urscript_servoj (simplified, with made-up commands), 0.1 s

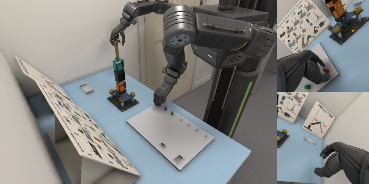R joints 130 82 -123 123 73 -65 44, 473 -339 211, 0 0 -100, 100 0 0, 35, tips 13 15 105, 20 62 105, 6 63 106, -8 34 55, -18 33 50. L joints 109 -2 -137 130 56 -77 162, 361 45 20, 0 0 -100, -93 -38 0, 14, tips 12 -21 104, 13 -57 106, 5 -36 62, -8 -34 56, -17 -33 50. Torso joints 632. Base. Camera 634 656 557, -21 -79 -57, -96 29 -4
right: servoj([2.2719, 1.4349, -2.1533, 2.1403, 1.2754, -1.1281, 0.7679])
right: rq_move(144)
right: set_thumb([0.013, 0.015, 0.105])
right: set_index([0.020, 0.062, 0.105])
right: set_middle([0.006, 0.063, 0.106])
right: set_ring([-0.008, 0.034, 0.055])
right: set_little([-0.018, 0.033, 0.050])
left: servoj([1.8945, -0.0272, -2.3938, 2.2640, 0.9770, -1.3387, 2.8250])
left: rq_move(212)
left: set_thumb([0.012, -0.021, 0.104])
left: set_index([0.013, -0.057, 0.106])
left: set_middle([0.005, -0.036, 0.062])
left: set_ring([-0.008, -0.034, 0.056])
left: set_little([-0.017, -0.033, 0.050])
set_torso([0.632])
set_base([0.000, 0.000, 0.0000])

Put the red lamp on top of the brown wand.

right: set_thumb([0.013, 0.014, 0.105])
right: set_index([0.020, 0.063, 0.105])
right: set_little([-0.018, 0.033, 0.049])
left: rq_move(236)
left: set_thumb([0.012, -0.025, 0.104])
left: set_index([0.013, -0.052, 0.106])
left: set_ring([-0.009, -0.034, 0.056])
left: set_little([-0.018, -0.033, 0.050])
